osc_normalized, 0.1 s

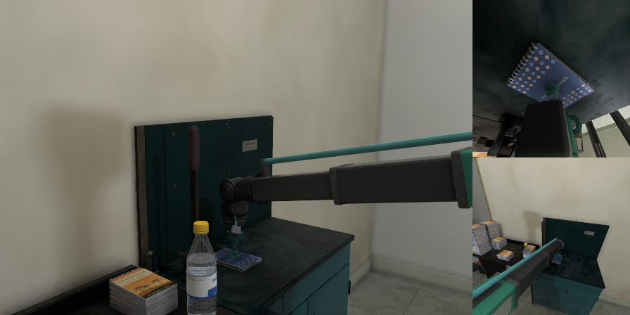R 858 410 12, 0 0 -100, 0 -100 0, 40. Camera -194 727 475, 94 -29 -16, -29 -96 0

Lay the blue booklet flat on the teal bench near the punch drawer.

[-0.001, -0.015, 0.087, 0.000, 0.000, 0.000, -1.00]
